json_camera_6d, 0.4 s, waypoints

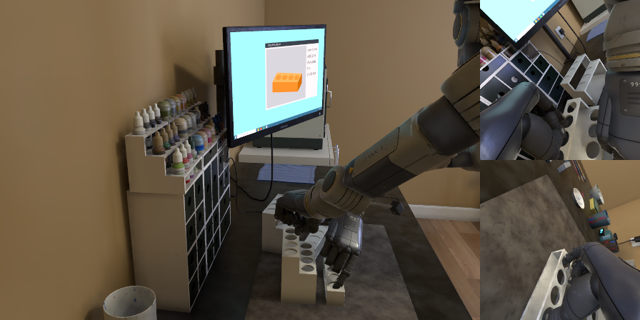R 212 252 892, -34 89 30, -14 27 -95, 54, tips 15 0 124, 15 94 125, 6 43 74, -10 40 66, -22 39 60. L 125 155 872, -12 82 56, 37 56 -74, 0, tips 21 -44 81, 18 -48 125, 6 -44 74, -10 -40 66, -22 -39 60. Camera 537, -1 -96 -29
{"right": {"position": [0.212, 0.252, 0.892], "rotation": [0.931, 0.364, -0.039, -0.143, 0.266, -0.953], "gripper": 0.054, "thumb": [0.015, 0.000, 0.124], "index": [0.015, 0.094, 0.125], "middle": [0.006, 0.043, 0.074], "ring": [-0.010, 0.040, 0.066], "little": [-0.022, 0.039, 0.060]}, "left": {"position": [0.125, 0.155, 0.872], "rotation": [0.922, -0.120, 0.368, 0.369, 0.558, -0.743], "gripper": 0.000, "thumb": [0.021, -0.044, 0.081], "index": [0.018, -0.048, 0.125], "middle": [0.006, -0.044, 0.074], "ring": [-0.010, -0.040, 0.066], "little": [-0.022, -0.039, 0.060]}}

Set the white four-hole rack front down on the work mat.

{"right": {"position": [0.212, 0.253, 0.892], "rotation": [0.931, 0.364, -0.039, -0.144, 0.266, -0.953], "gripper": 0.041, "thumb": [0.015, 0.009, 0.124], "index": [0.015, 0.083, 0.125], "middle": [0.006, 0.043, 0.074], "ring": [-0.010, 0.040, 0.066], "little": [-0.021, 0.039, 0.060]}, "left": {"position": [0.125, 0.155, 0.872], "rotation": [0.922, -0.120, 0.368, 0.369, 0.558, -0.743], "gripper": 0.000, "thumb": [0.021, -0.045, 0.081], "index": [0.018, -0.047, 0.125], "middle": [0.006, -0.043, 0.075], "ring": [-0.010, -0.040, 0.067], "little": [-0.022, -0.039, 0.060]}}
